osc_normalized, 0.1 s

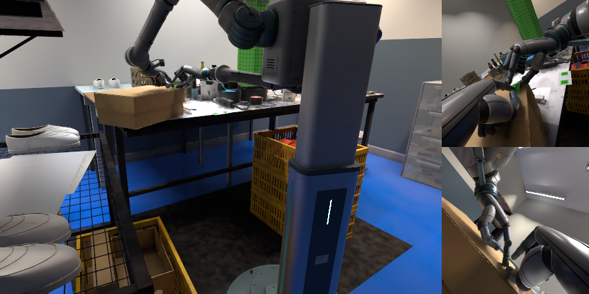R 518 387 953, 38 67 -64, 19 62 76, 2, tips 15 32 122, 16 62 122, 7 37 87, -9 31 78, -18 32 70. L 467 438 919, 15 -29 -94, -90 36 -26, 0, tips 33 -78 94, 29 -111 115, 5 -29 74, -8 -26 69, -19 -28 65. Camera -800 504 1083, 92 -23 -32, -24 -97 1

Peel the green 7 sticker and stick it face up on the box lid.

[0.000, -0.004, -0.002, 0.000, 0.000, 0.000, 0.99, 0.000, 0.000, 0.000, 0.000, 0.000, 0.000, 0.000, 0.000, 0.000, 0.000, 0.000, 0.000, 0.000, 0.000, 0.000, 0.000, 0.000, 0.000, 0.000, 0.000, 0.000, 1.00, 0.000, 0.000, 0.000, -0.007, -0.004, -0.005, 0.000, 0.000, 0.000, 0.000, 0.000, 0.000, 0.000, 0.000, 0.000]
